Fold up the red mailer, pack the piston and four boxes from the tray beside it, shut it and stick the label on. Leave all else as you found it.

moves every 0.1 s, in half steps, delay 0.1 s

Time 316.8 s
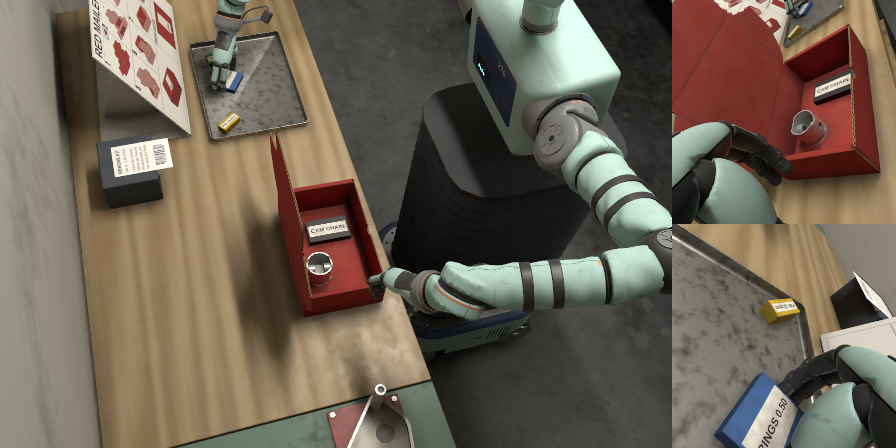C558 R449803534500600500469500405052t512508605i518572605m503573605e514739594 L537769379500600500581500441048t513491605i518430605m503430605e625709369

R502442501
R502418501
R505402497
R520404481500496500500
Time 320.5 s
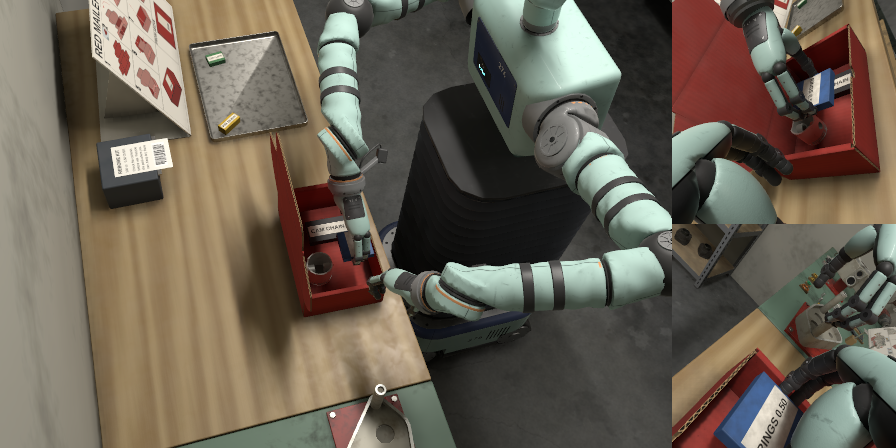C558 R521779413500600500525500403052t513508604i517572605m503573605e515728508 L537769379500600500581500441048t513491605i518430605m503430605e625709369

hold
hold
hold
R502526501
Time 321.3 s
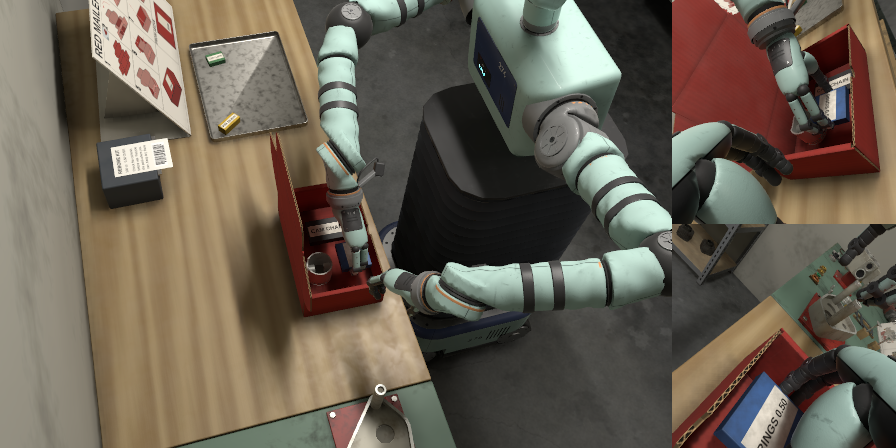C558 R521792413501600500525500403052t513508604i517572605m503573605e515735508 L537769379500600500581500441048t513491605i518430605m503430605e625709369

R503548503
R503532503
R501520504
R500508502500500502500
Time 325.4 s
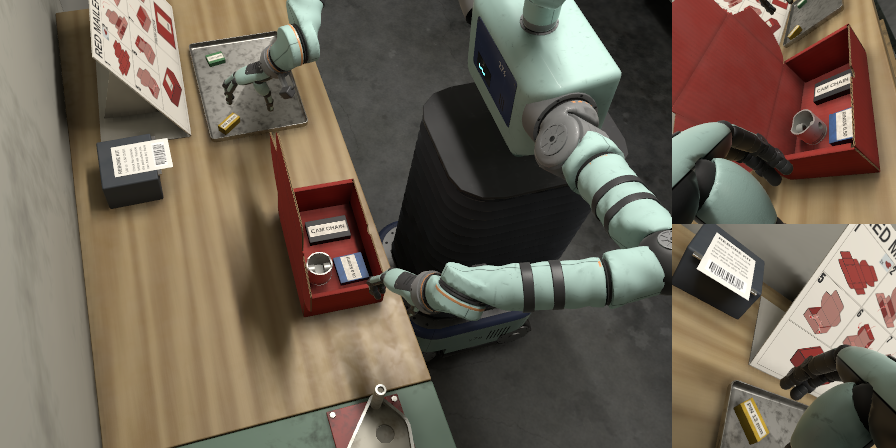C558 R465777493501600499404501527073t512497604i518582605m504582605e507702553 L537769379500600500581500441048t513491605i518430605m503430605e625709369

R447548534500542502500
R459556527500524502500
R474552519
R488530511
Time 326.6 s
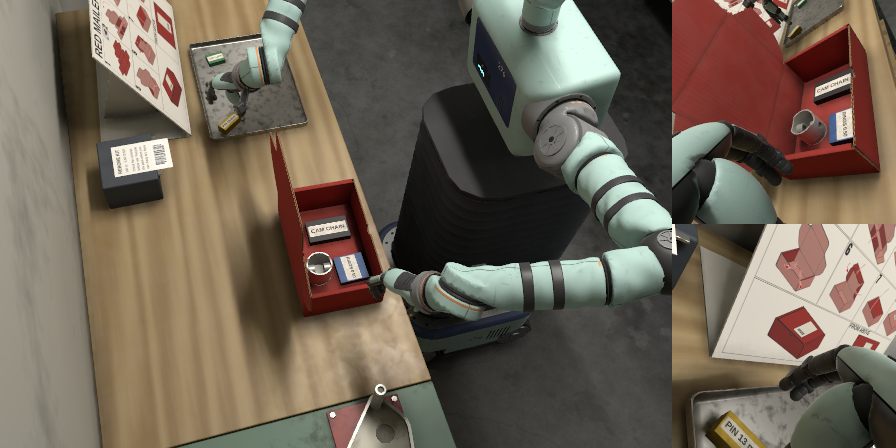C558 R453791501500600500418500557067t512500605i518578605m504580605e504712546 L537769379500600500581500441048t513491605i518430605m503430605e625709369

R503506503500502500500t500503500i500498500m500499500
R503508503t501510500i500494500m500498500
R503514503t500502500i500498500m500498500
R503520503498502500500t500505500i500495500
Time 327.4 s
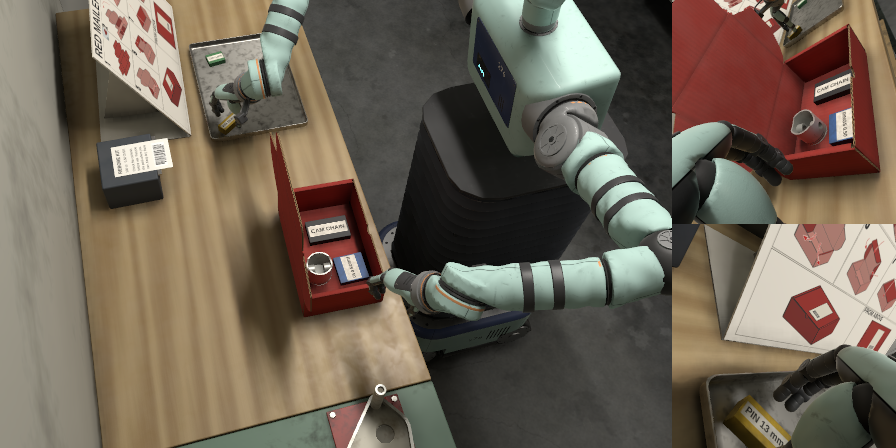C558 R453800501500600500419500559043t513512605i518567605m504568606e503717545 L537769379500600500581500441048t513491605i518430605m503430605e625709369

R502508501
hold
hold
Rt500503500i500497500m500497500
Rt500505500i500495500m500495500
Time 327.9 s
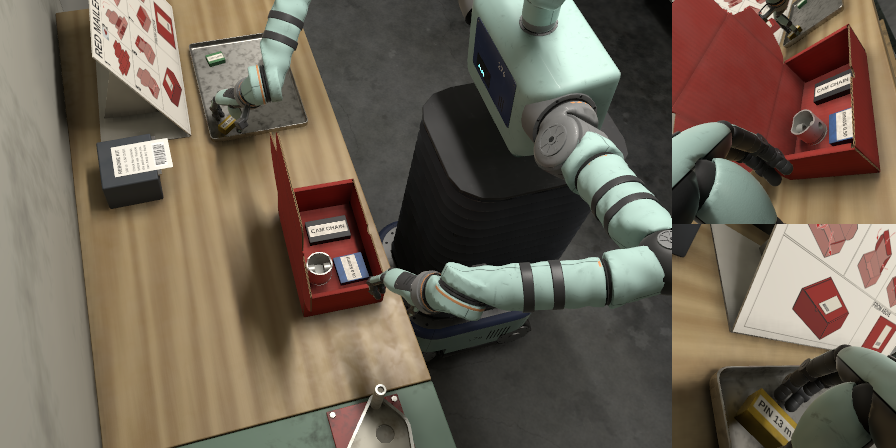C558 R454803501500600499419500558044t513512605i518568605m504568606e502719544 L537769379500600500581500441048t513491605i518430605m503430605e625709369

Ri500495500m500494500
Rt500504500i500495500m500494500
Rt500504500i500494500m500494500
Rt500505500i500494500m500494500
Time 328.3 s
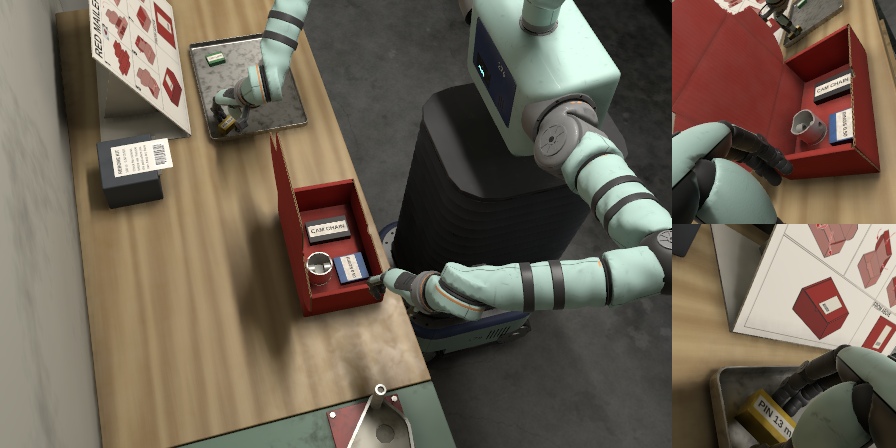C558 R453803501500600499419500558033t513516605i518562605m504562606e502719544 L537769379500600500581500441048t513491605i518430605m503430605e625709369

Ri500494500m500494500
Rt500505500i500494500m500494500
Rt500505500i500494500m500494500
Rt500505500i500494500m500494500
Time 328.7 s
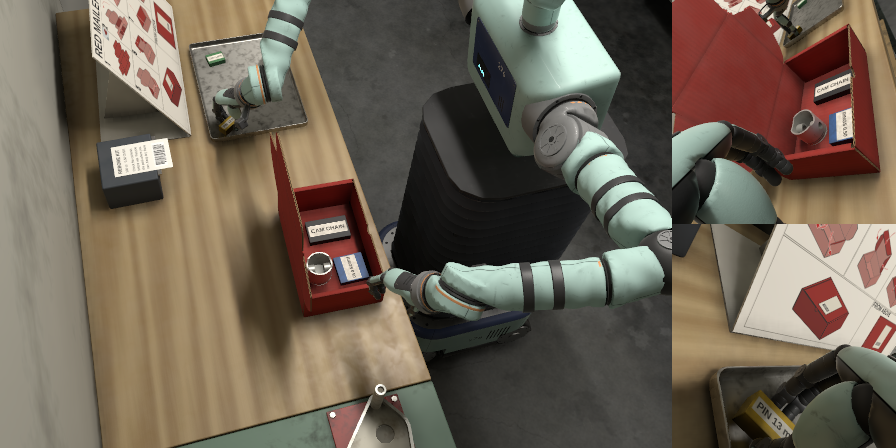C558 R453803501500600499419500558021t513521605i518555606m504555606e502719544 L537769379500600500581500441048t513491605i518430605m503430605e625709369

Rt500502499i500498499m500499499
Rt500509497i500495498m500497498
Rt501517495i499491496m500496497
Rt502521493i499488496m500494497
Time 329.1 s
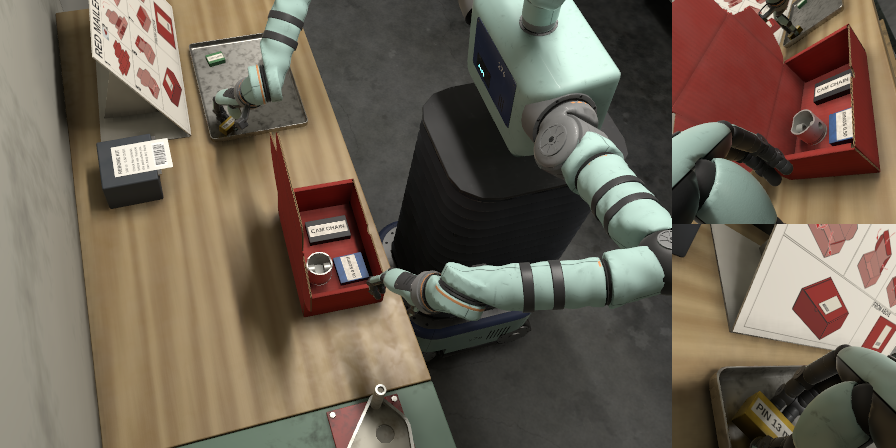C558 R453803501500600499419500558018t513522604i518553605m504553605e502719544 L537769379500600500581500441048t513491605i518430605m503430605e625709369

Rt502519494
Rt502519494i500488496m500493498
hold
hold
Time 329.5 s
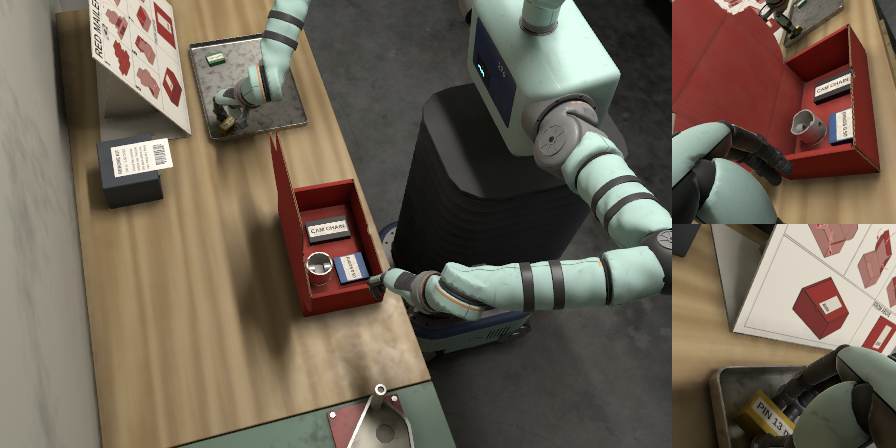C558 R454803501500600499419500558017t513523604i518553605m504553605e502719544 L537769379500600500581500441048t513491605i518430605m503430605e625709369

R501470504
R501438504
R502412501
R506398501500496500500
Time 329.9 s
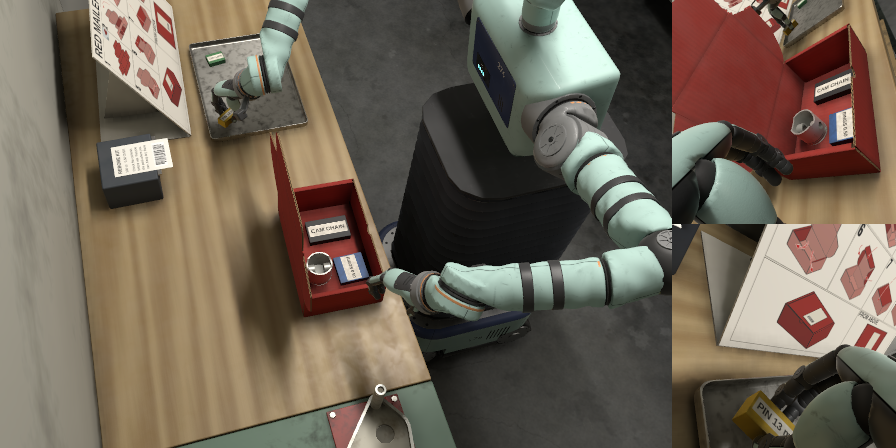C558 R453794501500600499419500558017t513523604i518552605m504553606e503715546 L537769379500600500581500441048t513491605i518430605m503430605e625709369

R521406493502480500500
R533424484502460500500
R542454477500446500500
R550484475500440500500
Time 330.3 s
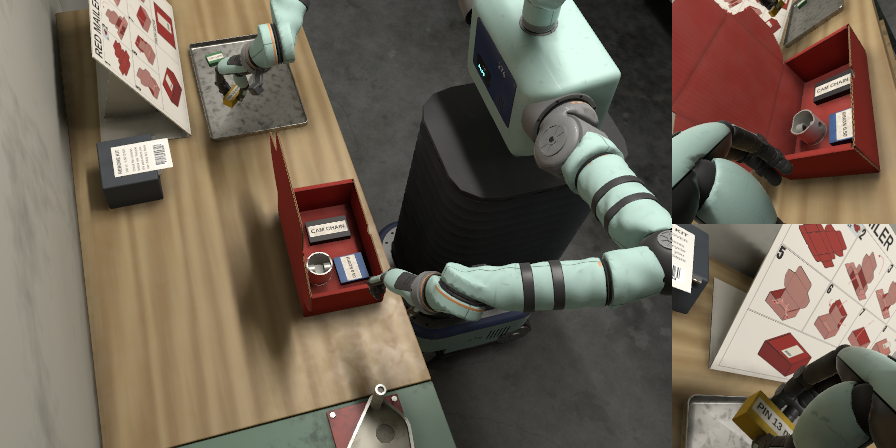C558 R458776498499600500408499540017t513523604i518552605m504553606e506703552 L537769379500600500581500441048t513491605i518430605m503430605e625709369

R551498473500438500500
R551500471500436498500e502504533
R552500471500436498500e501508529
R553498473500438498500
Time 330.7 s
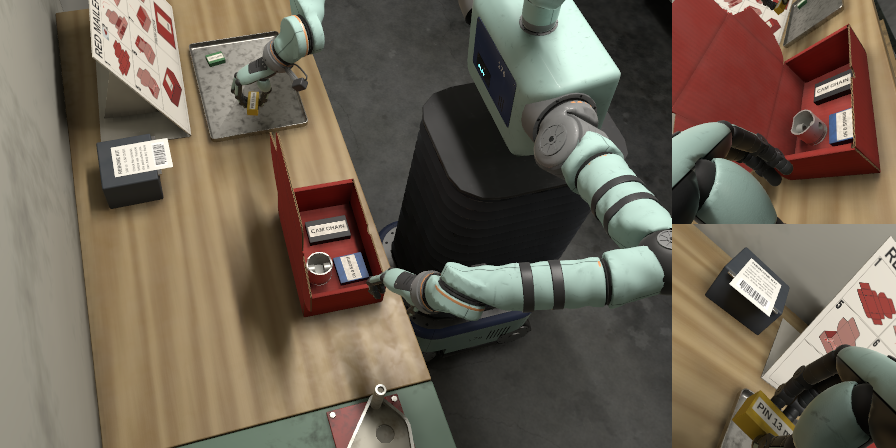C558 R469775491499600500400499493017t513523604i518552605m504553606e507703561 L537769379500600500581500441048t513491605i518430605m503430605e625709369

R551498473500436498500
R551500473500436498500
R551500473500436500500
R553500473500436500500
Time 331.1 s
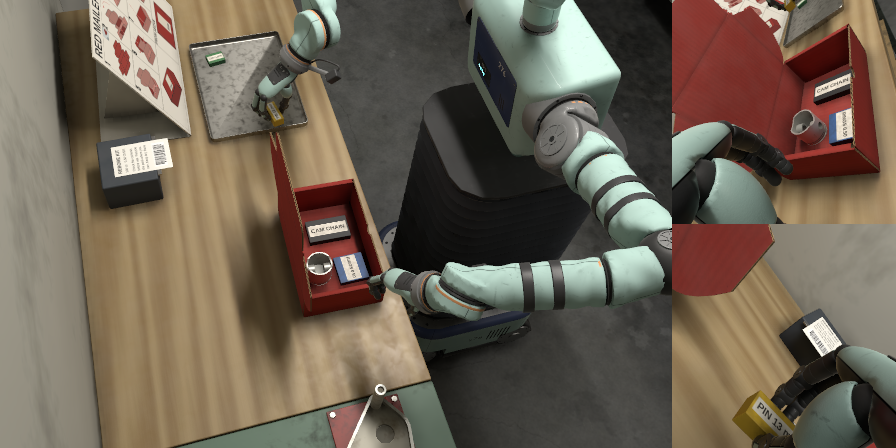C558 R482775484499600501419500442017t513523604i518552605m504553606e507706568 L537769379500600500581500441048t513491605i518430605m503430605e625709369

R552500471500436498500
R552500471500436498500
R549500465500436498500
R549500455500436498500
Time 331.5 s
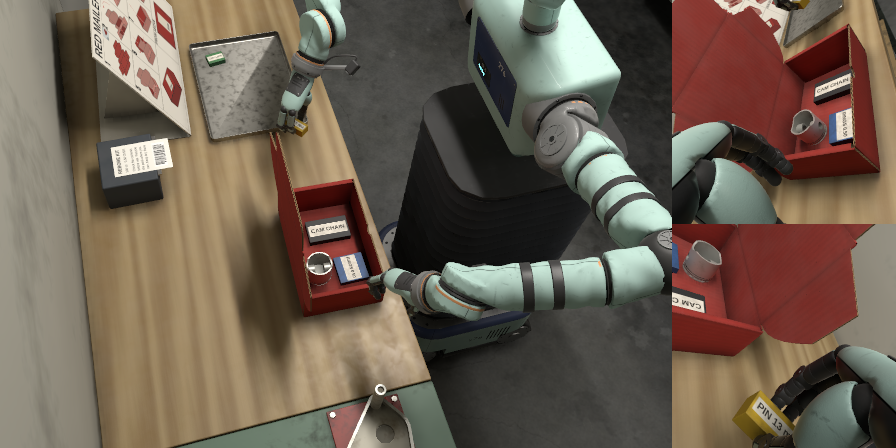C558 R492776478499600501450500414017t513523604i518552605m504553606e507708569 L537769379500600500581500441048t513491605i518430605m503430605e625709369

R547500439498436499500
R543502424498438499500
R537502408500442498500
R533502399500446498500
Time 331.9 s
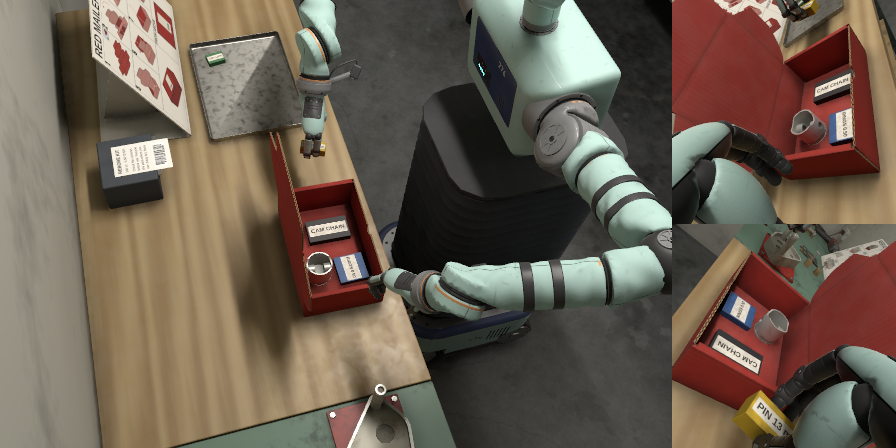C558 R501776463499600500495500400017t513523604i518552605m504553606e504713559 L537769379500600500581500441048t513491605i518430605m503430605e625709369

R532506397500456498500
R531510402498470500500e509536393
R526510420498484500500
R519508442
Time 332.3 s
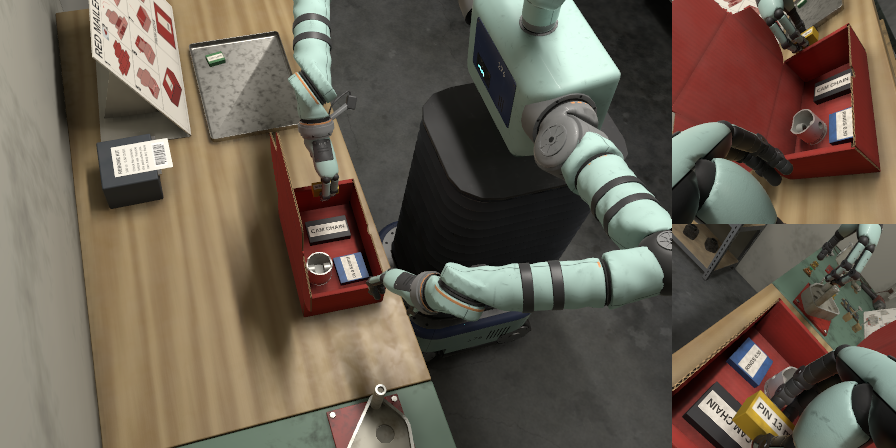C558 R507778440500600501525501403017t513523604i518552605m504553606e503722537 L537769379500600500581500441048t513491605i518430605m503430605e625709369

R511504470
R504498493
hold
hold
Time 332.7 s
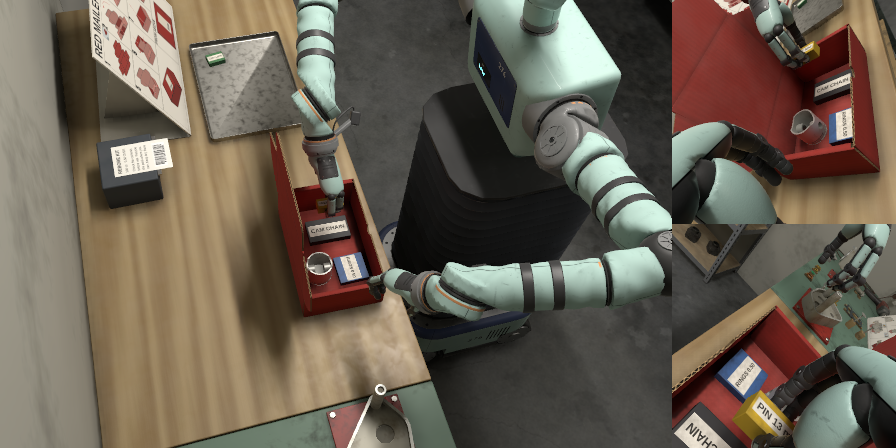C558 R509779434500600500526500403017t513523604i518552605m504553606e505724528 L537769379500600500581500441048t513491605i518430605m503430605e625709369

R500524502
R500550502
R501560504
R501560504
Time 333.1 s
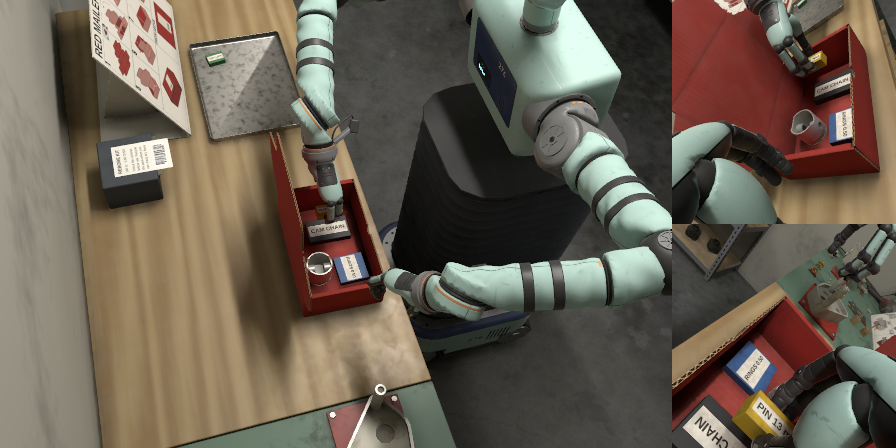C558 R509787434500600500525500403017t513523604i518552605m504553606e505728528 L537769379500600500581500441048t513491605i518430605m503430605e625709369

R503550503
R503538503
R501526504
R500516502
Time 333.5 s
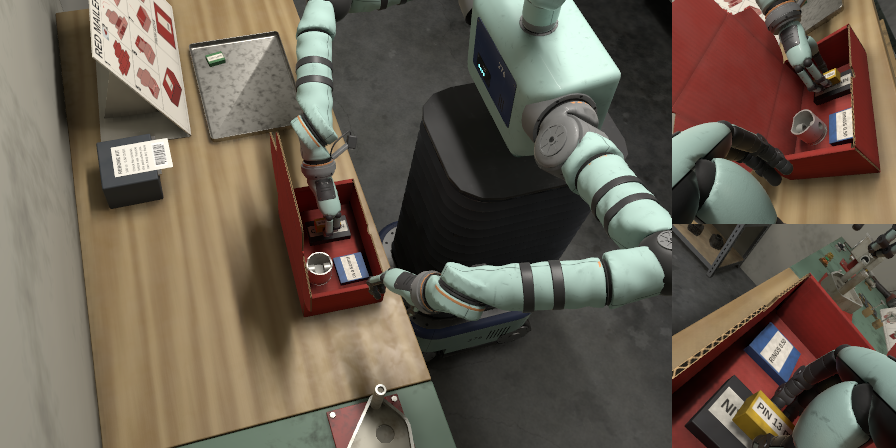C558 R509798434500600500525500403017t513523604i518552605m504553606e505735527 L537769379500600500581500441048t513491605i518430605m503430605e625709369

R502508501
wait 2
Rt502514496i499491497m500495498
R502496501t501505499i500497499m500498499
Rt500499500i500501500m500501500
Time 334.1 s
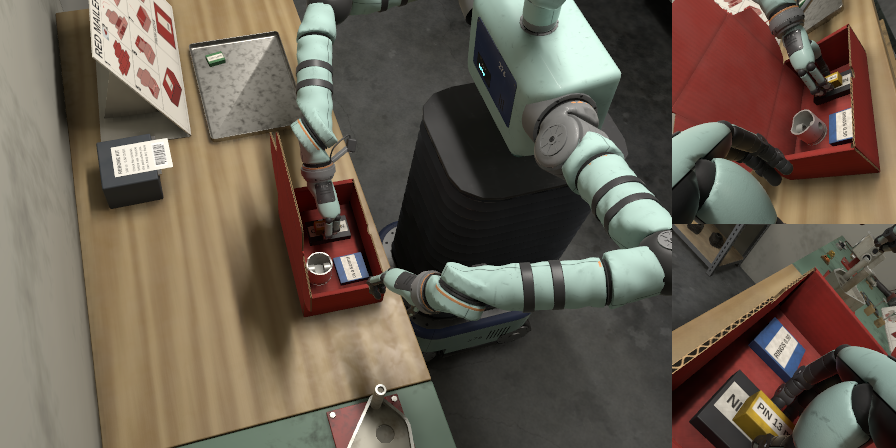C558 R509799434500600500525500403017t513523604i518552605m504553605e505737527 L537769379500600500581500441048t513491605i518430605m503430605e625709369

R503490503t500499500i500501500
R503462503t500499500i500502500m500502500e498472500
R501430504t500498500i500502500m500503500
R501408504500502500500t500495500i500507500m500507500
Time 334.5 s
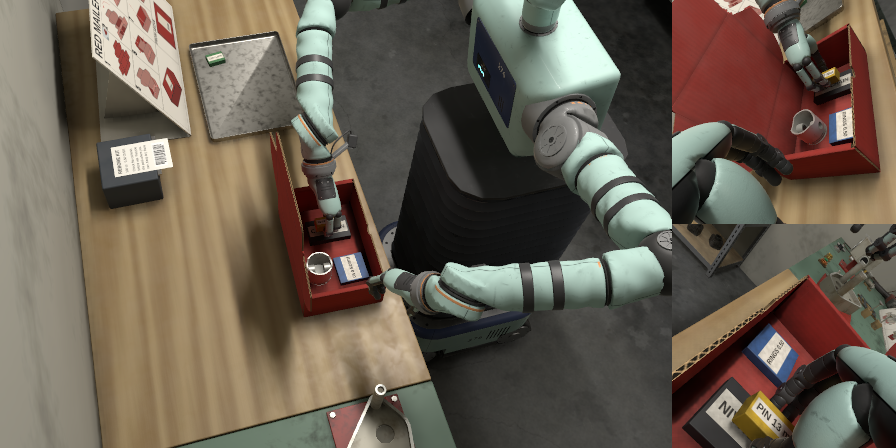C558 R509794434500600500525500403021t513521605i518554605m504555606e505734527 L537769379500600500581500441048t513491605i518430605m503430605e625709369

R500402510500504500500t500490500i500512500m500512500
R491426546500512500500t500486500i500516500m500516500
R479458583500520500500t500484500i500517500m500516500e487452581
R472482606500524500500t500489500e490460601
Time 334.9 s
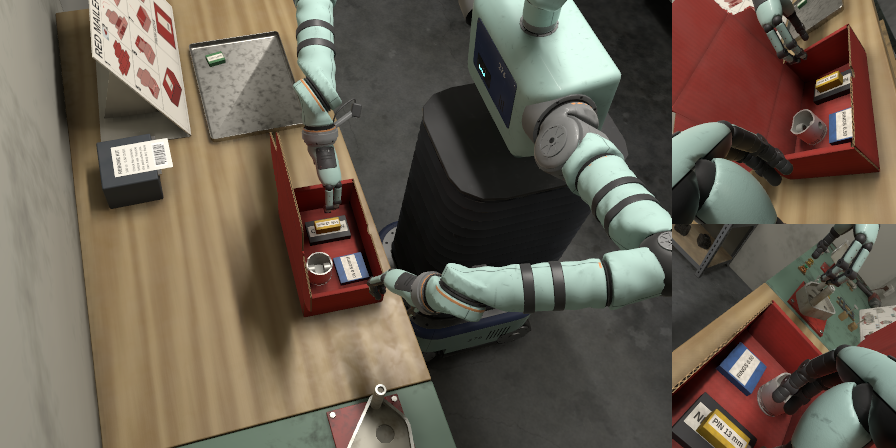C558 R507776443499600500516500401050t513508605i518570606m503571606e503719539 L537769379500600500581500441048t513491605i518430605m503430605e625709369

R470494612500524498500e496472602
R470498610500526498500
R465498608502528500500
R458500605502528500500
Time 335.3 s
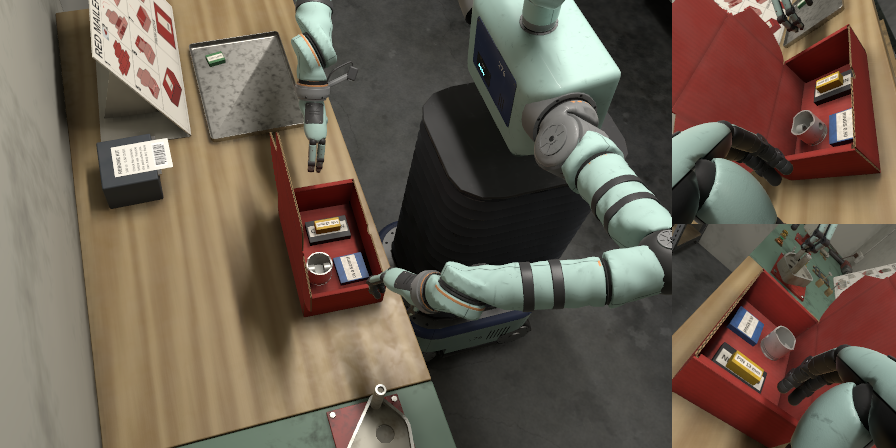C558 R500776464499600499499499400062t513502605i518577605m503576606e503714556 L537769379500600500581500441048t513491605i518430605m503430605e625709369

R451500603502530500500
R444500600502534500500
R438500598501534498500
R435502594502534500500
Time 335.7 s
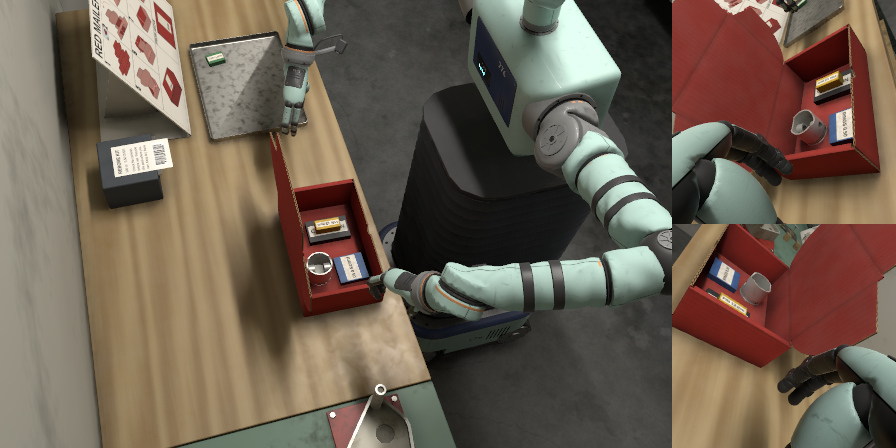C558 R489776486500600499475499403062t513501605i518577605m503576606e508712576 L537769379500600500581500441048t513491605i518430605m503430605e625709369

R434502592502536500500e527496553
R434500590500536500500e528492547
R433498589500536500500
R433498589502536501500
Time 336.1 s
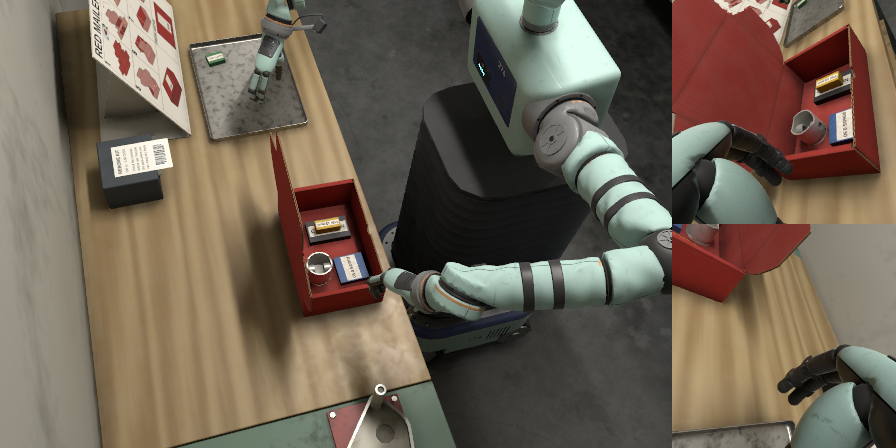C558 R474776506500600499450499413062t513501605i518577605m503576606e514711589 L537769379500600500581500441048t513491605i518430605m503430605e625709369

R436498590502536501500
R434498590500536500500
R434500590500536500500
R433502589500536502500
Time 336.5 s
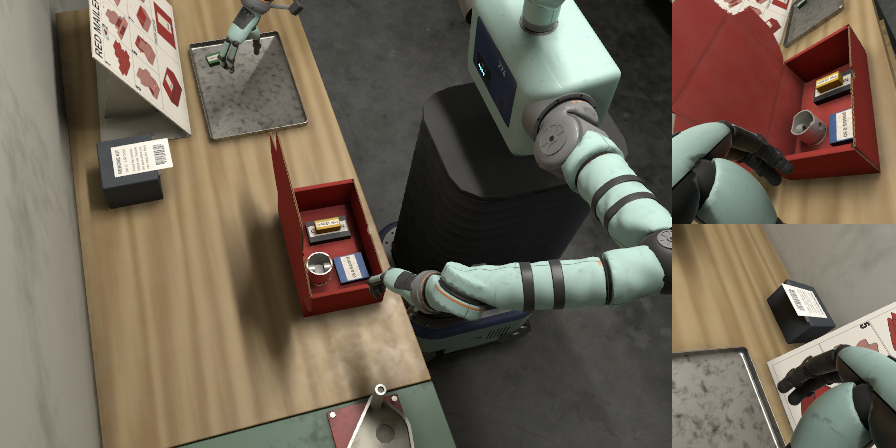C558 R459777526501600499428500431062t513501605i518577605m503576606e519712597 L537769379500600500581500441048t513491605i518430605m503430605e625709369

R435508588500534502500
R442526580502528501500e496512499
R449544568502520501500e487516491
R464552548500512502500e484524492
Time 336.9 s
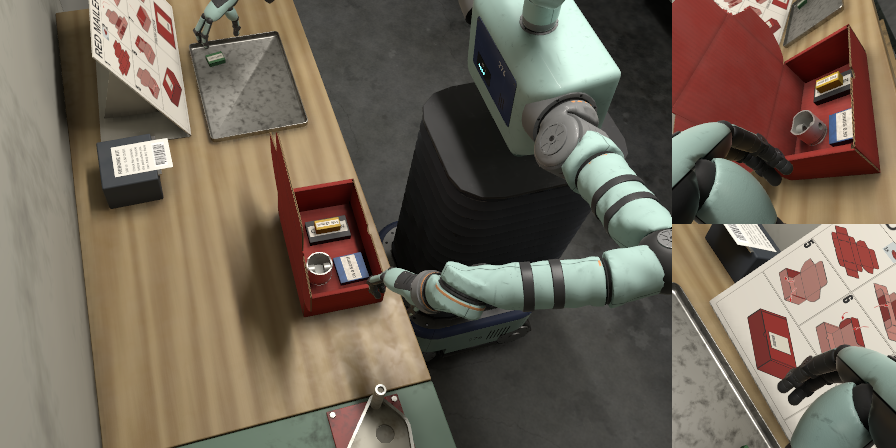C558 R445781544501600500414500449062t513501605i518577605m503576606e521714599 L537769379500600500581500441048t513491605i518430605m503430605e625709369

R480550528
R493530512
hold
hold
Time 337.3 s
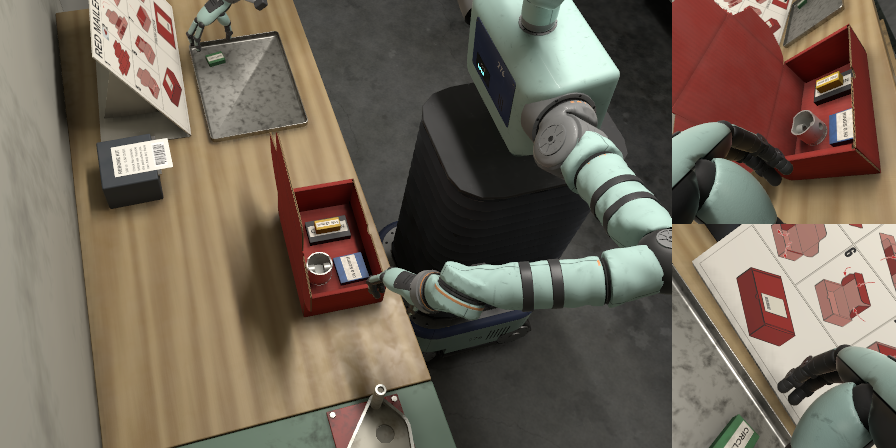C558 R440790550500600500412500452062t513501605i518577605m503576606e519719598 L537769379500600500581500441048t513491605i518430605m503430605e625709369

R502496500
hold
R502502501
R501520506500506500500
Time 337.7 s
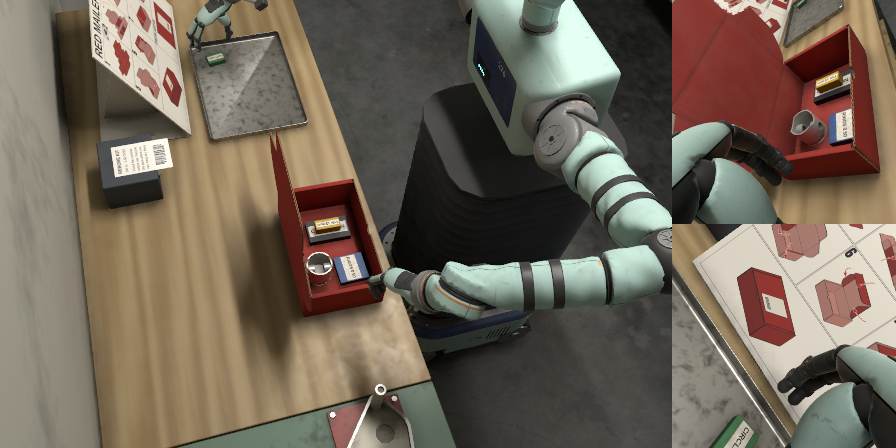C558 R440790550500600500412500452062t513501605i518577605m503576606e518719598 L537769379500600500581500441048t513491605i518430605m503430605e625709369

R502538508500510500500
R503542505
R503540503
R502530501
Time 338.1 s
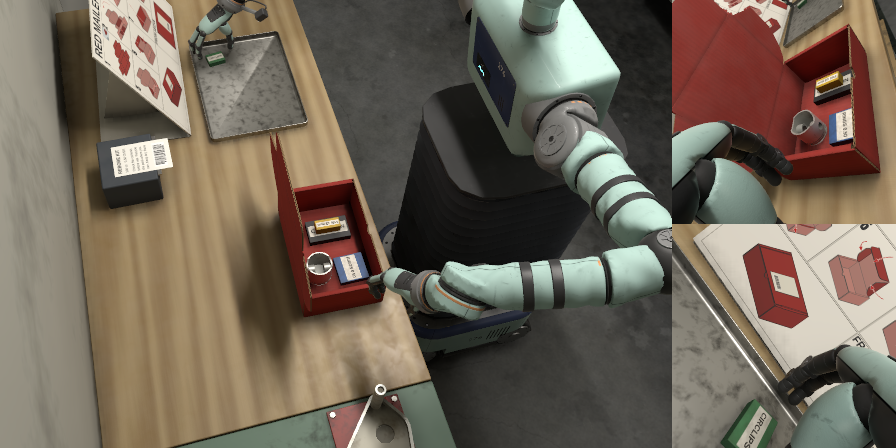C558 R441799551500600500410500456062t513501605i518577605m503576606e517721597 L537769379500600500581500441048t513491605i518430605m503430605e625709369

R502518501
R502506500
hold
R502498501500502500500
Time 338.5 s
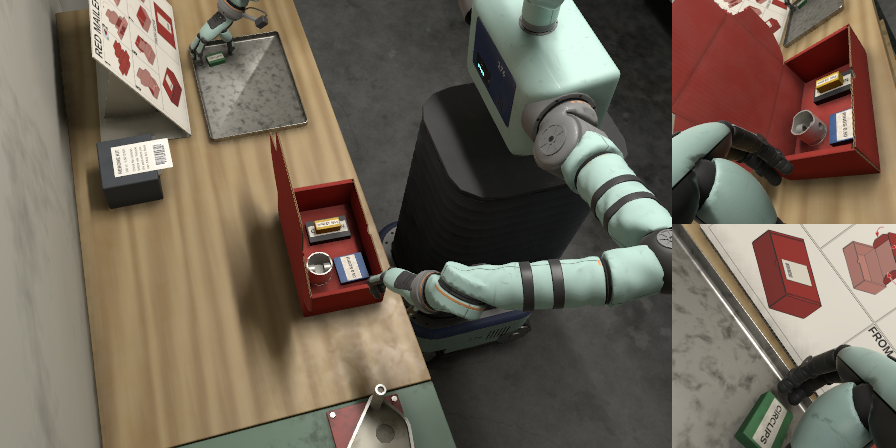C558 R440803551500600500410500456062t513501605i518577605m503576606e516724597 L537769379500600500581500441048t513491605i518430605m503430605e625709369

hold
hold
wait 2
R504496499
hold
